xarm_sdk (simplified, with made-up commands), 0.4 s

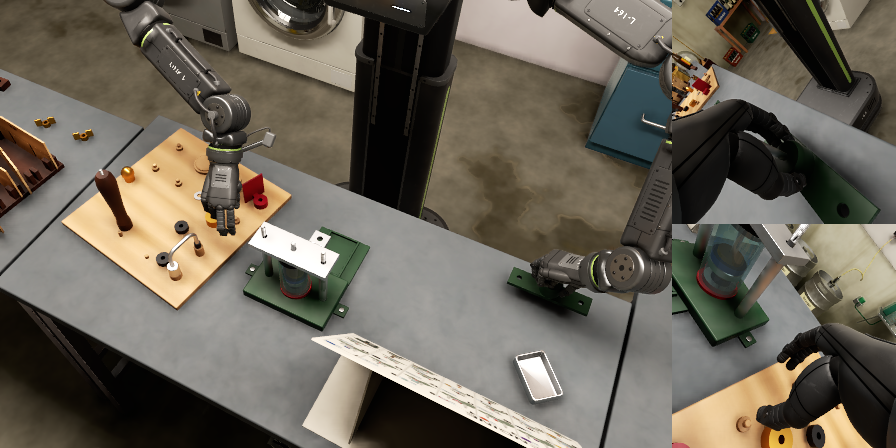R 437 -126 73, 0 -1 -100, 94 34 0, 50, tips 13 8 104, 20 70 105, 5 70 105, -8 34 56, -18 33 50. L 292 463 60, 0 0 -100, 35 94 0, 30, tips 12 -18 104, 20 -60 106, 6 -60 106, -8 -34 51, -18 -33 46. Base. Camera 964 340 985, -53 -25 -81, -45 89 2
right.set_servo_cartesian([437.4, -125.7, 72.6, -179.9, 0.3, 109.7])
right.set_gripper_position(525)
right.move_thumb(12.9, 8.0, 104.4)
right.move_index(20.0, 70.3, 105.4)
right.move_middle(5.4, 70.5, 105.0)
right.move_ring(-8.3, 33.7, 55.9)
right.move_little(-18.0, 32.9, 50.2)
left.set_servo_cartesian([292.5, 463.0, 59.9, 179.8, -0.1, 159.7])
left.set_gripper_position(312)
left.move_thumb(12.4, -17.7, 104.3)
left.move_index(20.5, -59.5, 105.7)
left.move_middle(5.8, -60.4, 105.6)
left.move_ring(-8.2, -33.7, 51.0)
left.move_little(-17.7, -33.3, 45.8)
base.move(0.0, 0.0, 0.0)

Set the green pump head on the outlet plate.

right.set_servo_cartesian([437.5, -126.0, 72.5, -179.9, 0.2, 109.7])
right.set_gripper_position(530)
right.move_thumb(13.0, 7.7, 104.4)
right.move_index(19.9, 70.1, 105.4)
right.move_middle(5.4, 71.1, 105.0)
right.move_ring(-8.4, 33.7, 55.9)
right.move_little(-17.9, 32.9, 50.3)
left.set_servo_cartesian([334.6, 372.8, 104.5, 179.9, 0.0, 159.8])
left.set_gripper_position(156)
left.move_thumb(14.7, -36.6, 99.7)
left.move_index(19.0, -49.0, 103.3)
left.move_middle(5.4, -49.6, 102.2)
left.move_ring(-8.2, -33.7, 48.5)
left.move_little(-17.8, -34.4, 43.3)
base.move(-0.1, 0.0, 0.0)
